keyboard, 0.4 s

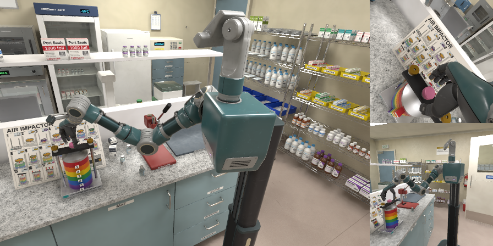R -485 528 816, 1 100 0, -81 1 59, 61, tips 15 9 124, 21 84 125, 4 84 125, -12 85 122, -28 87 109. Base. Camera 789, 2 45 89, 100 -5 0

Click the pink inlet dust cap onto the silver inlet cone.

> a5 r23 s25 q10
